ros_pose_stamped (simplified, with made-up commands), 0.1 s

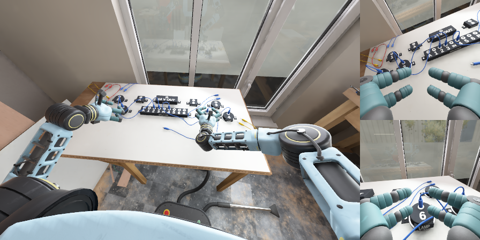R 629 -41 105, 100 -2 -6, -2 -100 -2, 26, tips 19 -21 109, 19 21 109, -19 21 109, -19 -21 109. L 460 395 182, 78 0 -62, -18 -95 -23, 26, tips 19 21 109, 19 -21 109, -19 -21 109, -19 21 109. Base. Head 12 50. Camera 128 18 589, 62 13 -77, 21 -98 0
right_pose: {position: {x: 0.6291, y: -0.0413, z: 0.1046}, orientation: {x: -0.727, y: 0.015, z: -0.686, w: 0.002}}
right_gripper: {position: 0.0258}
right_thumb: {thumb_x: 0.0186, thumb_y: -0.0208, thumb_z: 0.1089}
right_index: {index_x: 0.0186, index_y: 0.0212, index_z: 0.1091}
right_middle: {middle_x: -0.0186, middle_y: 0.0210, middle_z: 0.1091}
right_ring: {ring_x: -0.0186, ring_y: -0.0207, ring_z: 0.1089}
left_pose: {position: {x: 0.4596, y: 0.3947, z: 0.1818}, orientation: {x: -0.890, y: 0.136, z: -0.430, w: 0.066}}
left_gripper: {position: 0.0260}
left_thumb: {thumb_x: 0.0186, thumb_y: 0.0209, thumb_z: 0.1087}
left_index: {index_x: 0.0186, index_y: -0.0213, index_z: 0.1091}
left_middle: {middle_x: -0.0186, middle_y: -0.0208, middle_z: 0.1093}
left_ring: {ring_x: -0.0186, ring_y: 0.0207, ring_z: 0.1091}
base: {forward: 0.0000, left: 0.0000, turn_left: 0.000}
head: {pan: 0.208, tilt: 0.881}

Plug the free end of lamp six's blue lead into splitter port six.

right_pose: {position: {x: 0.6252, y: -0.0464, z: 0.1277}, orientation: {x: -0.728, y: 0.117, z: -0.669, w: 0.097}}
right_index: {index_x: 0.0186, index_y: 0.0213, index_z: 0.1090}
right_middle: {middle_x: -0.0186, middle_y: 0.0207, middle_z: 0.1090}
right_ring: {ring_x: -0.0186, ring_y: -0.0215, ring_z: 0.1088}
left_pose: {position: {x: 0.4617, y: 0.3847, z: 0.1796}, orientation: {x: -0.894, y: 0.160, z: -0.412, w: 0.072}}
left_gripper: {position: 0.0259}
left_thumb: {thumb_x: 0.0186, thumb_y: 0.0209, thumb_z: 0.1086}
left_index: {index_x: 0.0186, index_y: -0.0214, index_z: 0.1090}
left_middle: {middle_x: -0.0186, middle_y: -0.0209, middle_z: 0.1093}
left_ring: {ring_x: -0.0186, ring_y: 0.0208, ring_z: 0.1090}
